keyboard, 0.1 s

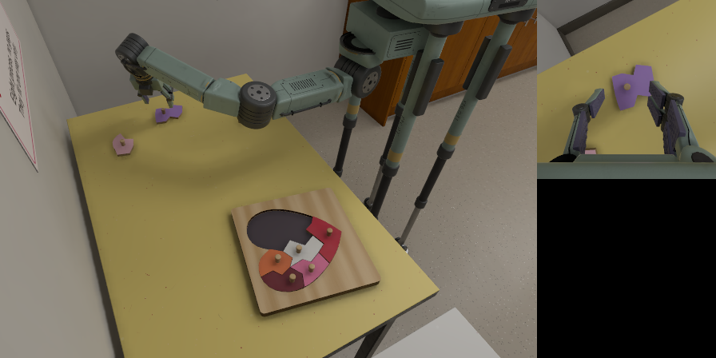R -350 715 1031, 1 91 42, 100 0 -2, 70. Base. Camera 794, 1 73 69, 100 -2 0

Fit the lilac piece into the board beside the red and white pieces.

> d1 f4 w2
